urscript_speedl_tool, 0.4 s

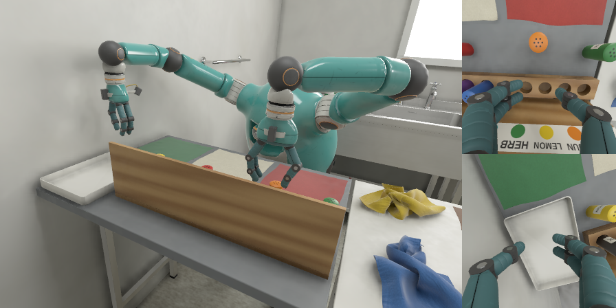R -353 284 861, 1 100 2, 73 1 -68, 44, tips 0 -31 146, 12 29 147, -12 30 147. L 110 289 563, -1 100 0, 88 1 -47, 51, tips 0 35 146, 12 -33 146, -12 -33 147. Base. Camera 425, 2 38 92, 100 -5 0

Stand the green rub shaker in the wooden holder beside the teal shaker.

speedl(in_tool([0.000, 0.000, 0.000, 0.00, 0.00, 0.00]), a=5) # right
rq_move(166) # right
set_thumb([0.000, 0.000, 0.000]) # right
set_index([0.000, 0.000, 0.000]) # right
set_middle([0.000, 0.000, 0.000]) # right
speedl(in_tool([0.078, 0.168, 0.009, 0.00, 0.00, 0.00]), a=5) # left
rq_move(137) # left
set_thumb([0.000, 0.007, 0.000]) # left
set_index([0.000, -0.006, 0.000]) # left
set_middle([0.000, -0.007, 0.000]) # left
set_base([0.000, 0.000, 0.000])
